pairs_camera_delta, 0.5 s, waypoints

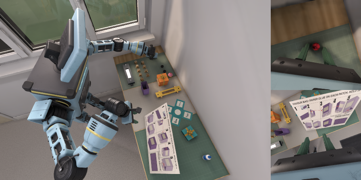R 0 159 793, 44 41 80, 11 86 -50, 45. L 180 -341 1460, 16 5 99, 97 17 -17, 45. Base. Camera 1142, -6 -48 -87

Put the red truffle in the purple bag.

R: position x=+0 y=+0 z=+0 | L: position x=+0 y=+0 z=+0 grip=-7
